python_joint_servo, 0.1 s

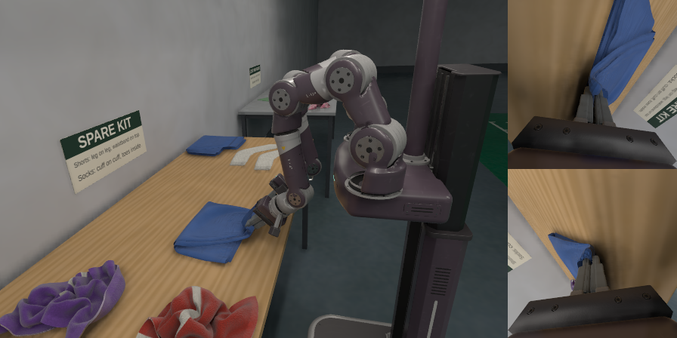R joints -23 29 66 101 5 -66 -71, 393 -68 839, 72 22 -66, -69 9 -72, 4. L joints -22 27 69 98 5 -62 -72, 404 66 839, 72 -21 -66, 69 10 72, 7. Torso joints 744. Base. Camera 153 928 1401, 24 -89 -38, -97 -24 -5
right.servo_j([-0.396, 0.514, 1.158, 1.769, 0.079, -1.153, -1.244])
right.gripper.move(0.004)
left.servo_j([-0.392, 0.471, 1.205, 1.703, 0.088, -1.090, -1.251])
left.gripper.move(0.007)
torso.move(0.744)
base.move(0.000, 0.000, 0.000)

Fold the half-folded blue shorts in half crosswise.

right.servo_j([-0.394, 0.516, 1.158, 1.768, 0.082, -1.151, -1.245])
right.gripper.move(0.000)
left.servo_j([-0.383, 0.471, 1.206, 1.705, 0.078, -1.089, -1.251])
